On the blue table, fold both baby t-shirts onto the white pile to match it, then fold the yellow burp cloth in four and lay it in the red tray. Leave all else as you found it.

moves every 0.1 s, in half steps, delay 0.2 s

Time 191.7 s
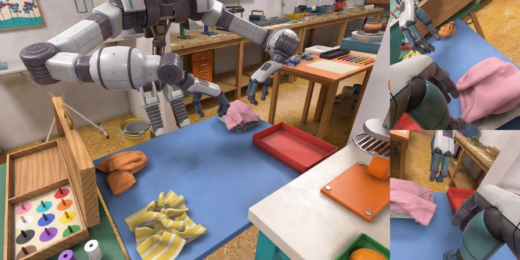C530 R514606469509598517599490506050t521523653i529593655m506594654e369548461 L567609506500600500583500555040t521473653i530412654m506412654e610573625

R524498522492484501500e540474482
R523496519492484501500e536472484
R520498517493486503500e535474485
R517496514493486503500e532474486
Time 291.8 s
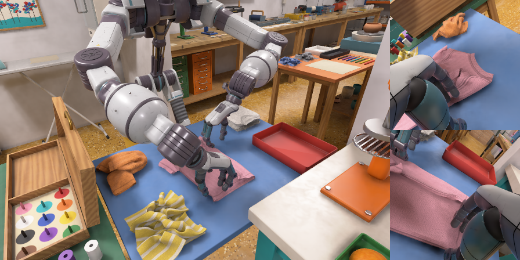C530 R511637395500600500585500553042t521527653i530589655m506590655e415554454 L517635465500600500581500558044t521474653i530409654m506409655e597568573

R500506500
R500506500
R500506500
R500506500
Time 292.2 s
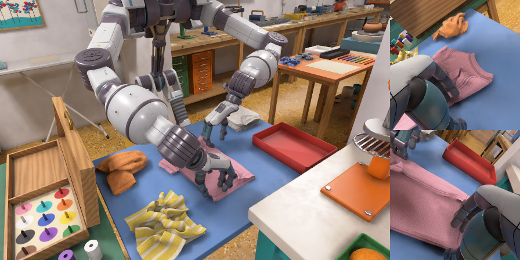C530 R511638395500600500585500553042t521527653i530589655m506590655e415554454 L517635465500600500581500558044t521474653i530409654m506409655e597568573

R500506500
R500506500
R500506500
hold
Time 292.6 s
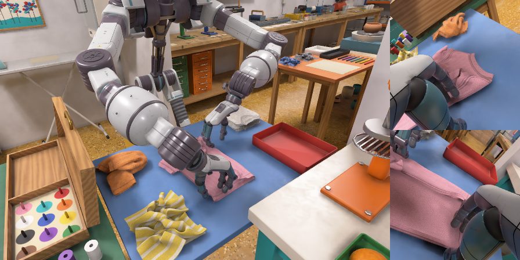C530 R511639395500600500585500553042t521527653i530589655m506590655e416555454 L517635465500600500581500558044t521474653i530409654m506409655e597568573

hold
Rt500501500i500498500m500498500
R502504501t501504500i500497500
R504506501t501515498i500490498m500495499
R504506501500500500500t502527493i500482495m500491497
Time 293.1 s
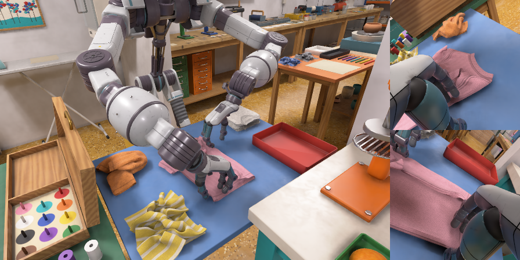C530 R511640395500600500585500553041t521527653i530589655m506589654e416555454 L517635465500600500581500558044t521474653i530409654m506409655e597568573

R503504502t503533489i500478493m500488496
R503504502i500483495m500489497
R503504502t502513495m501492499 L500500500
R505504503t501510497i499490498
